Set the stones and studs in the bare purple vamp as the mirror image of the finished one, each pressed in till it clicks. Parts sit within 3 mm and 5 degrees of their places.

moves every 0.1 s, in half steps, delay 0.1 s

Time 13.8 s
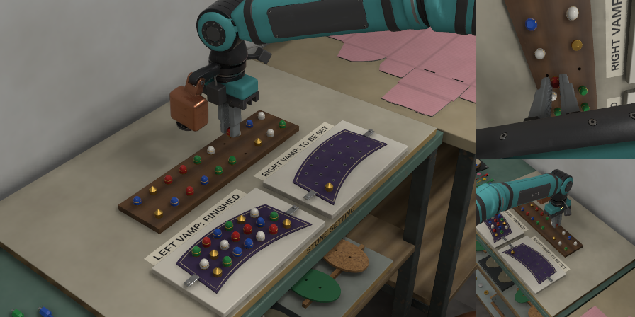C536 R497694545500600500576500435013

R633494411
R638496410
R638498410
R638500410
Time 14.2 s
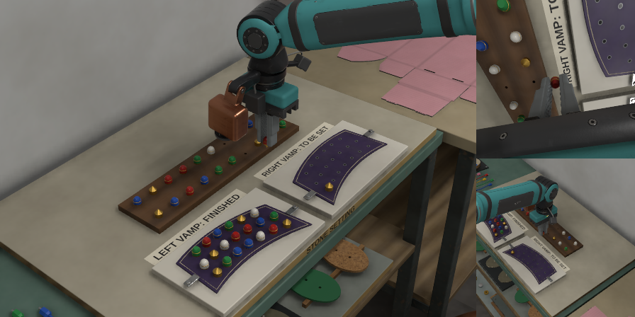C536 R516693532500600500576500435013

R633502413
R617506422
R594510438
R560510460
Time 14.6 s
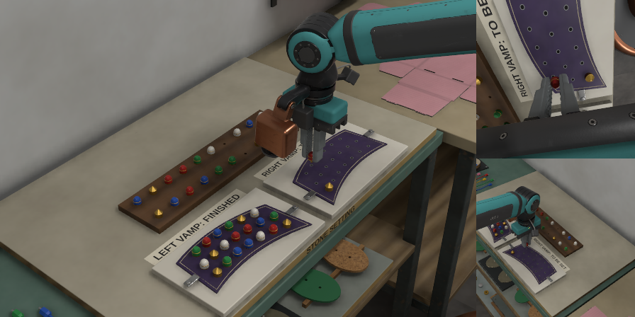C536 R534694521500600500576500435013

R534506479
hold
hold
hold
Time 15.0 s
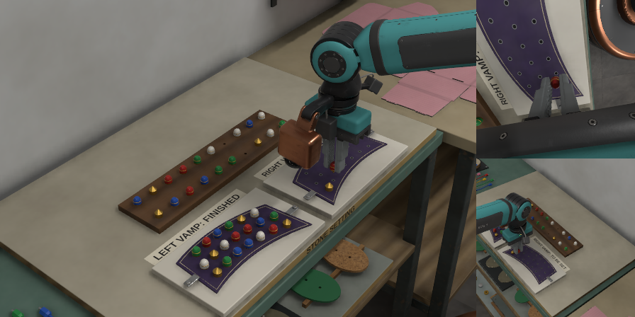C536 R541695516500600500576500435013

hold
R501510498
R499522498
R499530498
R498530499
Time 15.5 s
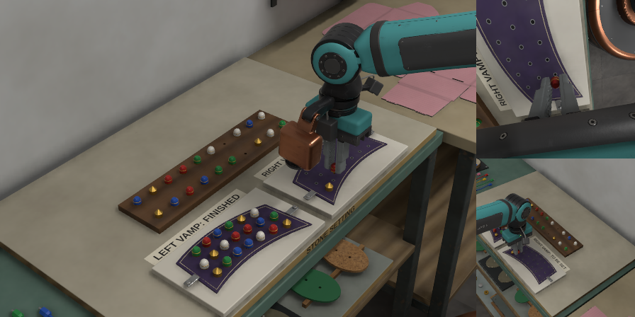C536 R541697516500600500576500435013

R500524500
R502518499
R502512499
hold
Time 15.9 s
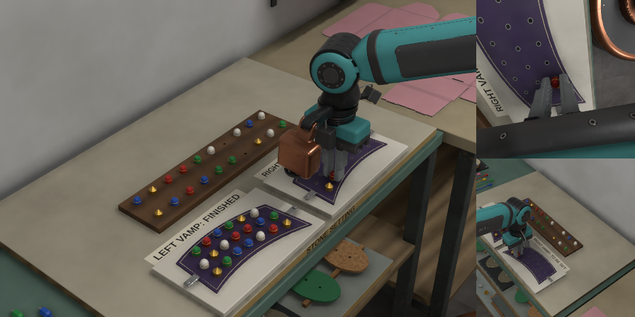C536 R541701516500600500576500435013

hold
R501500498500500500510
R500500500500500500505
hold
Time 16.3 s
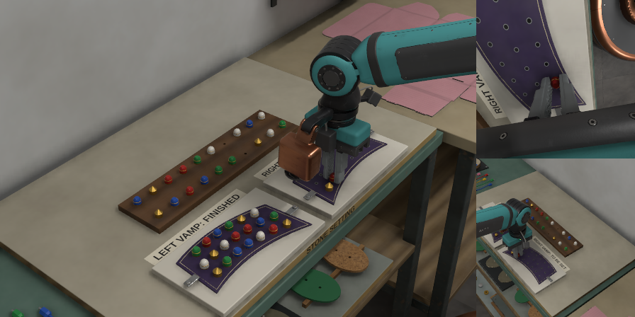C536 R541701516500600500576500435019

hold
R502494499
R502482499
R502468499
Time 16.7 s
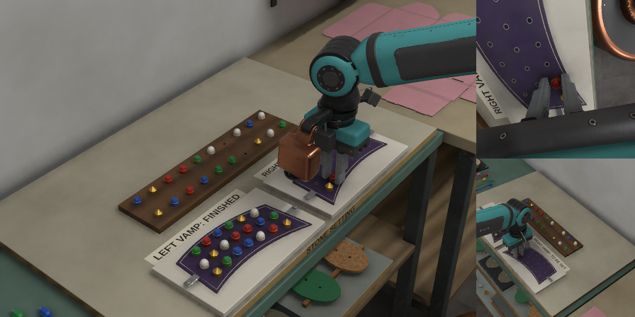C536 R541701516500600500576500435018

R501466498
R502472499
R502482499
hold
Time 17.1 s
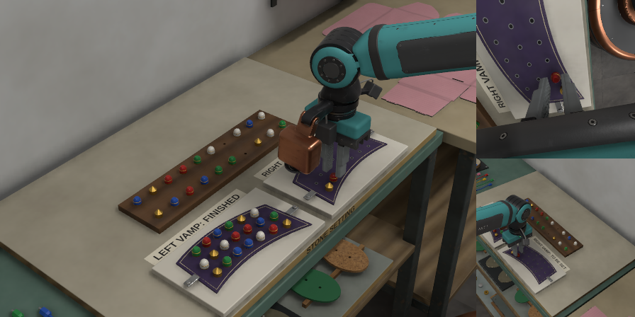C536 R541697516500600500576500435018

hold
R501498498500500500482
R501498498
hold
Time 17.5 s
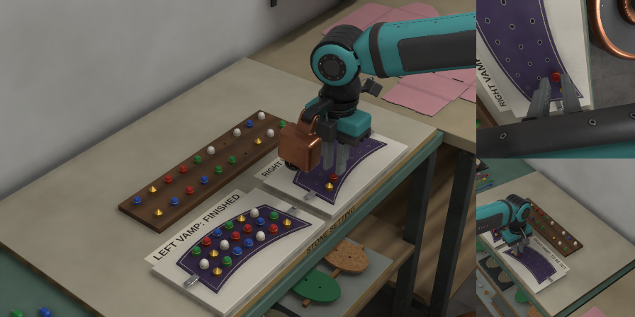C536 R541697516500600500576500435000

hold
R502500501
R502508501
R502518499
R501528498
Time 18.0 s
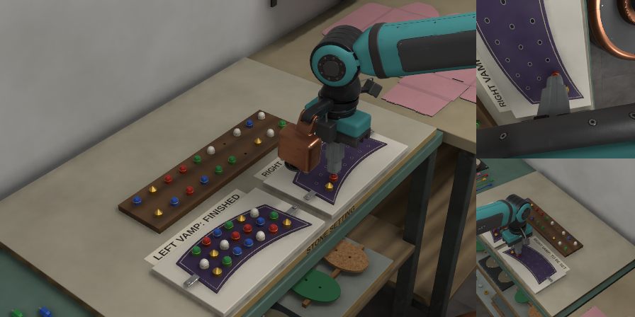C536 R541697516500600500576499435000

R501532498
R501528498
hold
hold
hold
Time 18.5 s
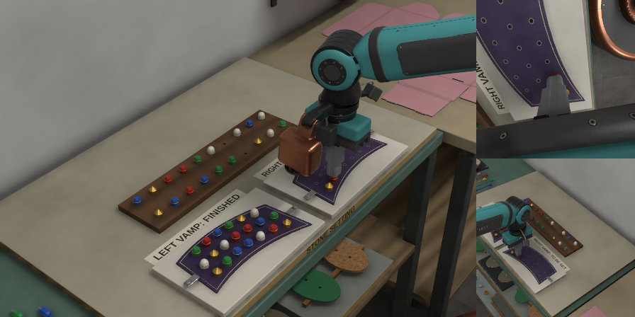C536 R541699516500600500576500435000

R501504498
R499484502500500500526
R488474517
R473468540
R451474571
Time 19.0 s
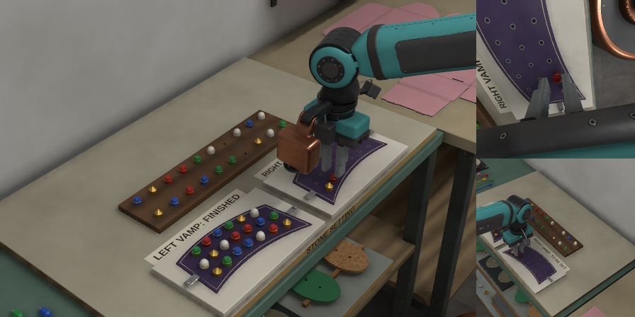C536 R540697517500600500576500435026

R433484599
R421494618
R413498628
R413502630
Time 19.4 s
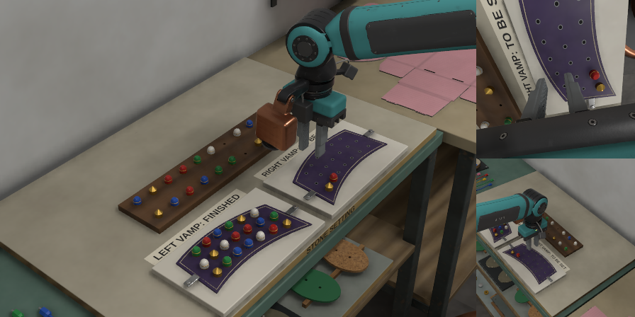C536 R528695534500600499576500435026

R413504628
R427512612
R441518591
R464516558
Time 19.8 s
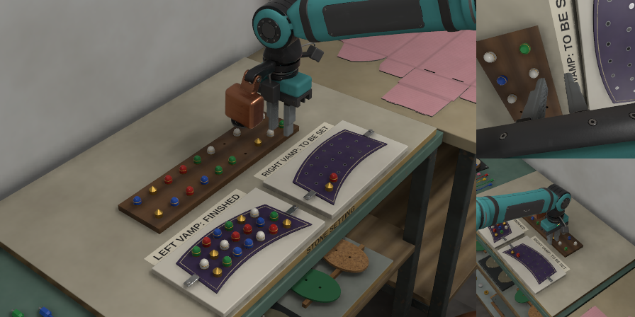C536 R517696550500600499576499435026

hold
hold
hold
hold
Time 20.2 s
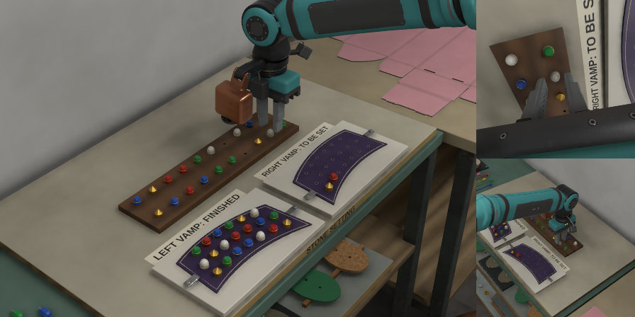C536 R514698556500600500576500435026

R502512501
R504524501
R504528501
R502522501
hold
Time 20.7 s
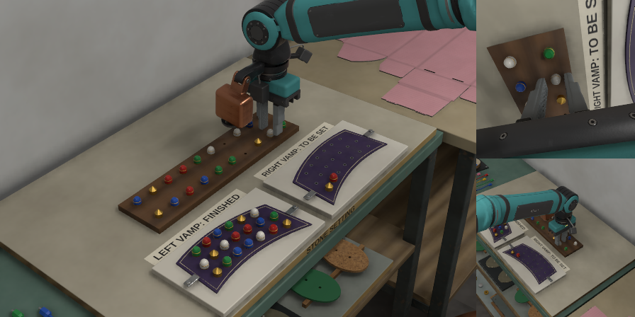C536 R514701556500600500576500435026

R502504499
hold
R502498499500500500474
hold
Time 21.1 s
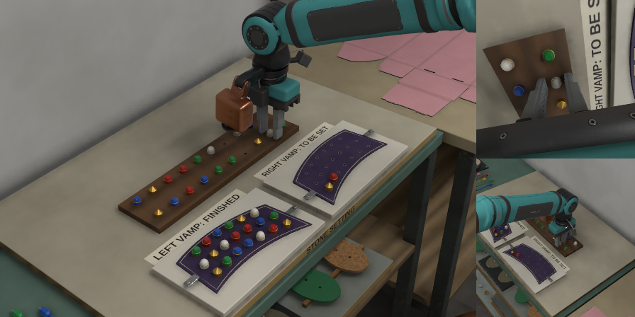C536 R514702556500600500576500435026

hold
hold
R502494499
R502478499
R505460497
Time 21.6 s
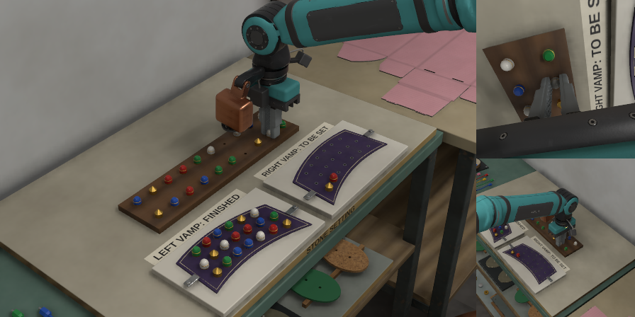C536 R514702556500600500576500435013

R517446484
R534444464
R559458436
R580474413
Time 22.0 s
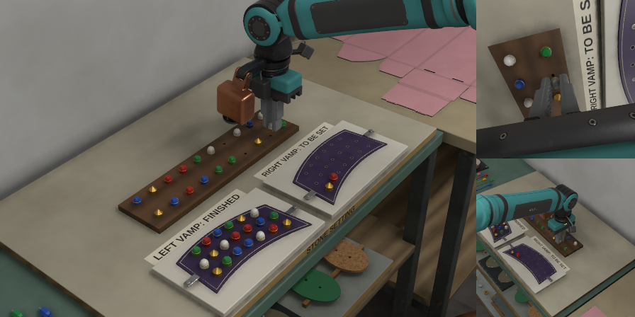C536 R516695553500600500576500435013

R594488397
R600494390
R602498389
R602502391
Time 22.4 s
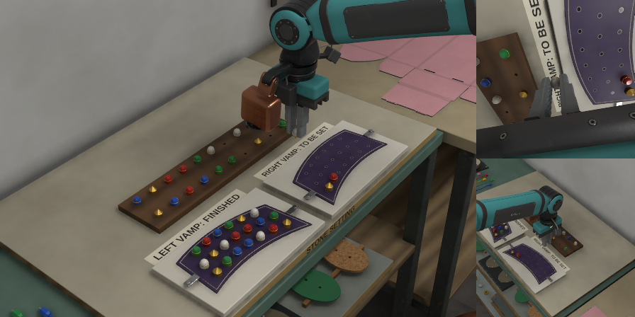C536 R527693541500600500576500435013

R590508404
R571510423
R546510451
hold
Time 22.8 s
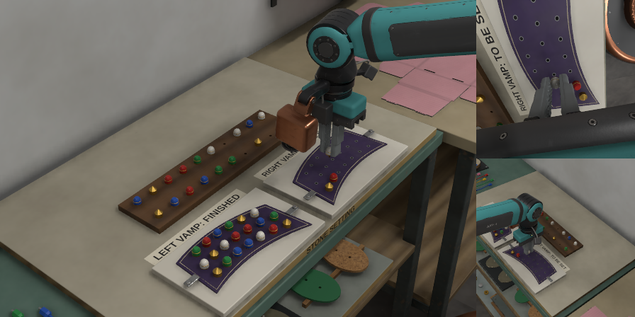C536 R541694526500600500576500435013

hold
R504498495
hold
hold
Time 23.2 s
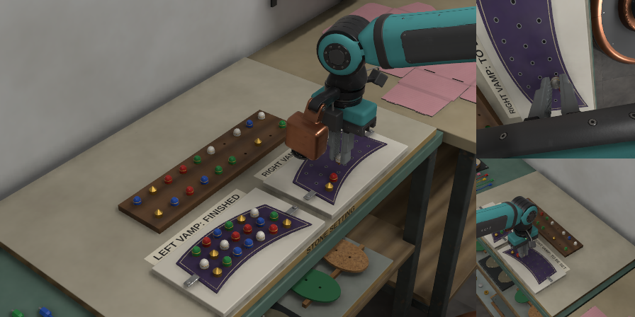C536 R544695522500600500576500435013

hold
R502512499
R501524498
R501530498
R501528498
R501522498
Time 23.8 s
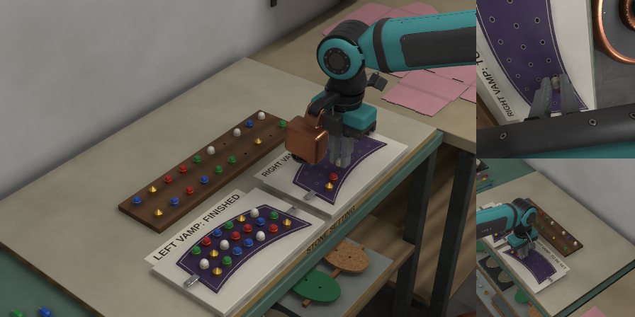C536 R544698522500600500576500435013

R502518499
hold
hold
hold
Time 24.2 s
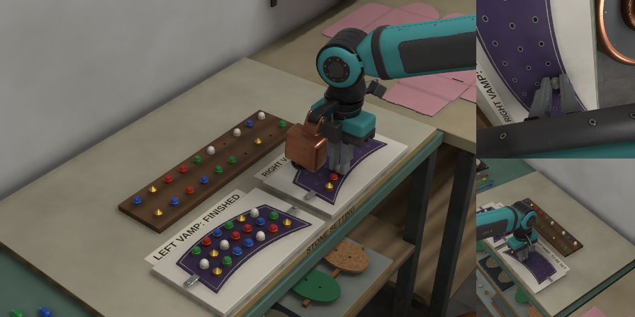C536 R544701522500600500576500435013

R500500500500500500510
R501500498500500500505
hold
hold
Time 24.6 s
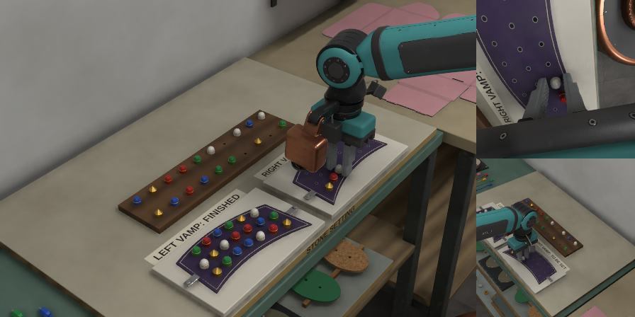C536 R544701522500600500576500435018

R502496499
R502482501
R502468501
R502464499
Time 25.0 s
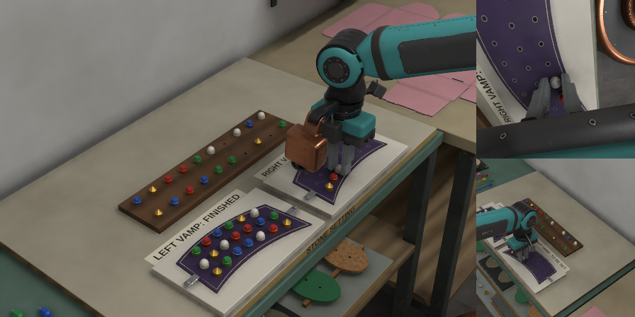C536 R544701522500600500576500435018

R502472499
hold
R501492498
hold
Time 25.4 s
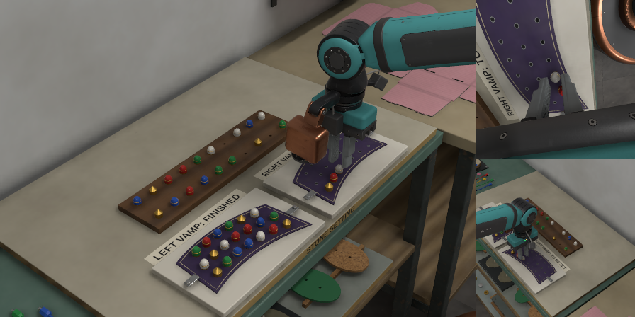C536 R544697522500600500576500435018

R501496498500500500482
hold
hold
hold
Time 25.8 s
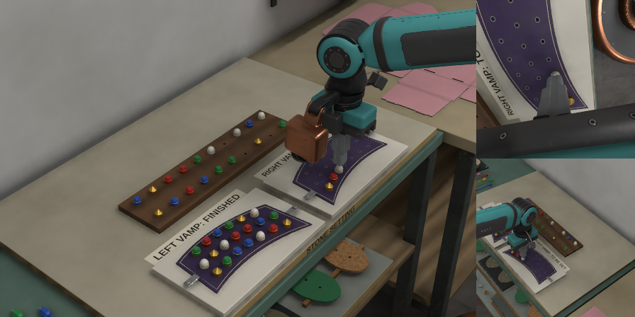C536 R544697522500600500576500435000

R502500499
R502508499
R502518499
R500528500
R500532500
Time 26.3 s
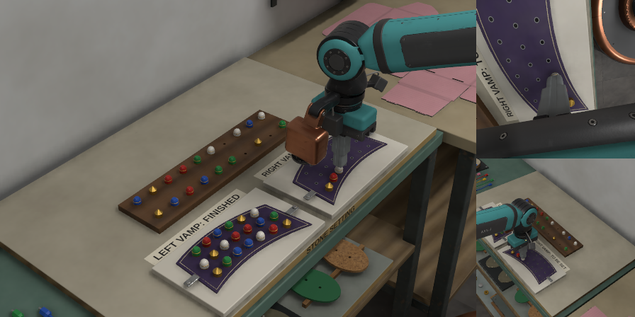C536 R544698522500600500576500435000

R501528498
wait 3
R502504499
R499484502500500500526
R485474516
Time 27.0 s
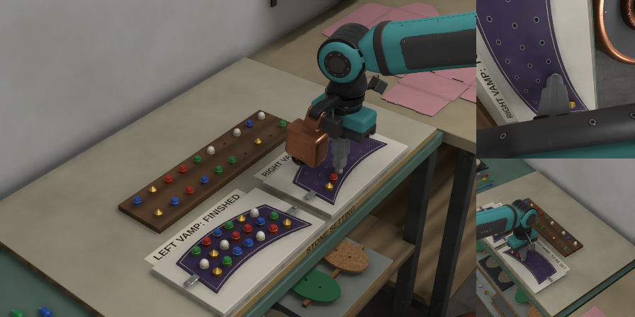C536 R544699522500600500576500435000

R467470534
R442474562
R418484584
R403492600
